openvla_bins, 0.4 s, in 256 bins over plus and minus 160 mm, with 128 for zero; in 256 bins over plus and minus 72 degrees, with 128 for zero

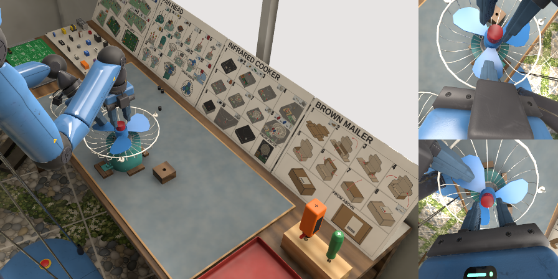R -279 -63 1390, -3 72 69, 77 -43 48, 36. L -349 -59 1437, 56 73 39, -37 64 -67, 0. Base. Camera 1131, 3 -72 -70

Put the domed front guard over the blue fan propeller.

156 147 94 128 134 134 99 129 93 98 128 129 129 109 128 128 128
